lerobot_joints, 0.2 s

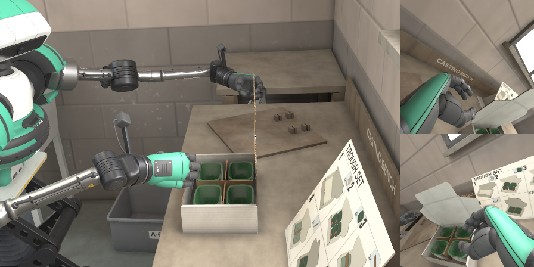R joints 45 75 -32 109 113 -37 37, 539 -205 258, 4 88 -47, 100 -4 1, 24, tips 15 27 124, 21 66 126, 4 66 125, -12 67 122, -28 69 109. L joints 73 39 -44 29 140 -66 -5, 699 319 215, 7 -99 -14, -100 -7 1, 24, tips 15 -27 124, 24 -66 125, 6 -66 125, -10 -40 66, -21 -39 60. Torso joints 229. Base. Camera 716 -1262 832, -11 90 -43, 99 9 -6
{"right_j1.pos": 45.1, "right_j2.pos": 75.0, "right_j3.pos": -32.2, "right_j4.pos": 109.2, "right_j5.pos": 112.9, "right_j6.pos": -36.8, "right_j7.pos": 37.1, "right_grip.pos": 25, "right_thumb_x.pos": 15.0, "right_thumb_y.pos": 27.2, "right_thumb_z.pos": 124.5, "right_index_x.pos": 21.0, "right_index_y.pos": 66.3, "right_index_z.pos": 125.5, "right_middle_x.pos": 4.1, "right_middle_y.pos": 66.3, "right_middle_z.pos": 125.5, "right_ring_x.pos": -12.4, "right_ring_y.pos": 67.1, "right_ring_z.pos": 121.7, "right_little_x.pos": -27.6, "right_little_y.pos": 69.3, "right_little_z.pos": 109.3, "left_j1.pos": 73.1, "left_j2.pos": 39.0, "left_j3.pos": -43.6, "left_j4.pos": 28.7, "left_j5.pos": 139.7, "left_j6.pos": -65.9, "left_j7.pos": -5.4, "left_grip.pos": 25, "left_thumb_x.pos": 15.2, "left_thumb_y.pos": -26.9, "left_thumb_z.pos": 123.9, "left_index_x.pos": 24.0, "left_index_y.pos": -66.0, "left_index_z.pos": 125.3, "left_middle_x.pos": 5.8, "left_middle_y.pos": -65.9, "left_middle_z.pos": 125.1, "left_ring_x.pos": -9.7, "left_ring_y.pos": -40.2, "left_ring_z.pos": 66.0, "left_little_x.pos": -21.0, "left_little_y.pos": -39.1, "left_little_z.pos": 59.5, "t1.pos": 229.0, "forward.pos": 0.0, "left.pos": 0.0, "turn_left.pos": 0.0}

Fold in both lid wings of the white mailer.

{"right_j1.pos": 45.6, "right_j2.pos": 74.5, "right_j3.pos": -32.5, "right_j4.pos": 109.0, "right_j5.pos": 112.2, "right_j6.pos": -37.1, "right_j7.pos": 37.6, "right_grip.pos": 25, "right_thumb_x.pos": 15.1, "right_thumb_y.pos": 26.9, "right_thumb_z.pos": 124.5, "right_index_x.pos": 20.9, "right_index_y.pos": 65.9, "right_index_z.pos": 125.7, "right_middle_x.pos": 4.1, "right_middle_y.pos": 66.4, "right_middle_z.pos": 125.5, "right_ring_x.pos": -12.4, "right_ring_y.pos": 67.0, "right_ring_z.pos": 121.8, "right_little_x.pos": -27.6, "right_little_y.pos": 69.1, "right_little_z.pos": 109.3, "left_j1.pos": 74.0, "left_j2.pos": 38.1, "left_j3.pos": -43.7, "left_j4.pos": 26.3, "left_j5.pos": 139.5, "left_j6.pos": -66.9, "left_j7.pos": -6.2, "left_grip.pos": 25, "left_thumb_x.pos": 15.3, "left_thumb_y.pos": -26.8, "left_thumb_z.pos": 123.9, "left_index_x.pos": 24.1, "left_index_y.pos": -65.9, "left_index_z.pos": 125.3, "left_middle_x.pos": 5.8, "left_middle_y.pos": -66.0, "left_middle_z.pos": 125.5, "left_ring_x.pos": -9.7, "left_ring_y.pos": -40.2, "left_ring_z.pos": 66.2, "left_little_x.pos": -21.6, "left_little_y.pos": -39.1, "left_little_z.pos": 59.0, "t1.pos": 229.0, "forward.pos": -15.3, "left.pos": -29.1, "turn_left.pos": 0.0}
